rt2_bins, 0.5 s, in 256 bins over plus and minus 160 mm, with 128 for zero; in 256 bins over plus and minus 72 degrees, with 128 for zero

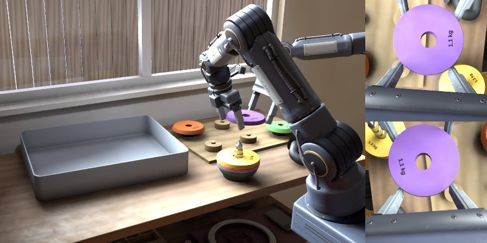R 516 44 137, 0 35 -94, 100 0 -1, 90. L 515 159 138, 1 -35 -93, -100 -2 -1, 90. Base. Camera -602 972 629, 82 -46 -34, -49 -87 2

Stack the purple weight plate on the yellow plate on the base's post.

0 69 186 131 128 128 128 48 69 186 131 128 128 128 50 128 128 128
